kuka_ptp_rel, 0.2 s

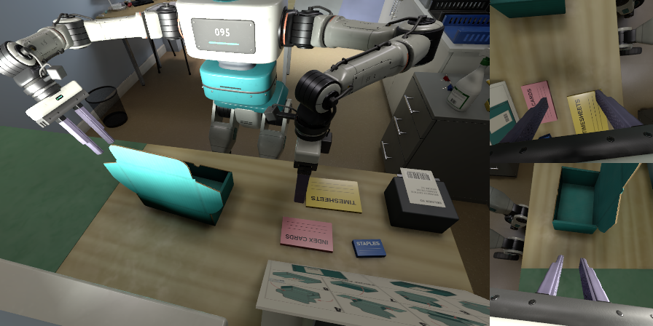R joints 98 53 -88 81 -65 85 -58, 525 -241 890, 2 43 -90, 100 -4 0, 34. L joints 106 58 -103 100 98 -90 -46, 463 314 836, 0 0 -100, -100 -6 0, 101. Torso joints 226. Base. Camera 859 323 1335, -62 -25 -74, -31 95 -6

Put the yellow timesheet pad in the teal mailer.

R: PTP_REL {A1 0.07, A2 -0.01, A3 0.00, A4 0.13, A5 -0.03, A6 0.00, A7 0.14}
L: PTP_REL {A1 -0.86, A2 6.22, A3 -0.35, A4 2.69, A5 -1.91, A6 0.28, A7 -1.86}
L: GRIP(114.1)
